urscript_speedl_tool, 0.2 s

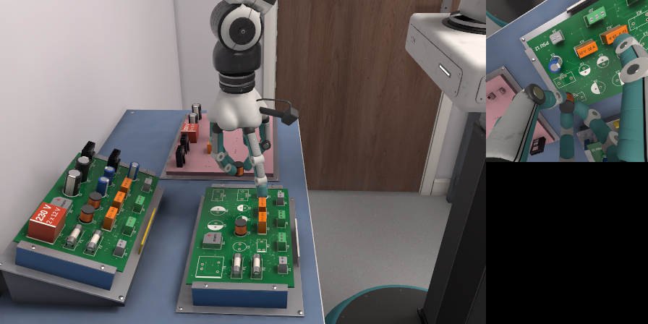R -13 420 703, 0 100 1, -99 0 -12, 15, tips 0 -15 146, 89 -29 145, 9 13 146, -10 13 146, -89 -29 145. Base. Camera 516, -1 51 86, 100 1 0

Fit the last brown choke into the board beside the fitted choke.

speedl(in_tool([0.227, 0.023, -0.022, 0.00, 0.00, 0.00]), a=5)
rq_move(254)
set_thumb([0.000, 0.000, 0.000])
set_index([0.000, 0.000, 0.000])
set_middle([0.000, 0.000, 0.000])
set_ring([0.000, 0.000, 0.000])
set_little([0.000, 0.000, 0.000])
set_base([0.000, 0.000, 0.00])
